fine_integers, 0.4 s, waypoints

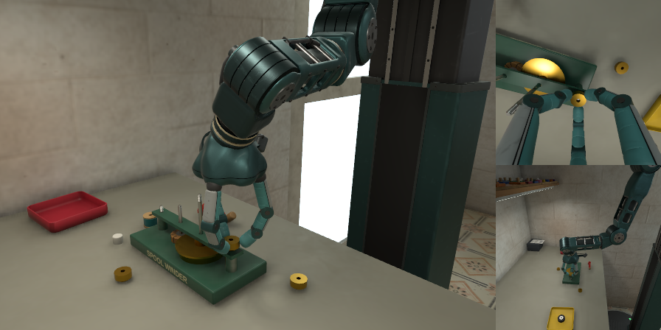R 394 71 78, 1 0 -100, 1 100 0, 23, tips 0 -20 152, 18 10 152, -17 10 152. Base. Camera 628 484 340, -51 -80 -31, -84 54 0
39428,7115,7788,83,31358,9,2338,0,-2015,15231,1770,1022,15236,-1679,970,15215,0,0,0

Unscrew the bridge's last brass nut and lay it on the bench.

39359,7145,7556,-5298,30996,1,628,0,-1377,14955,953,512,14843,-881,470,14831,0,0,-1
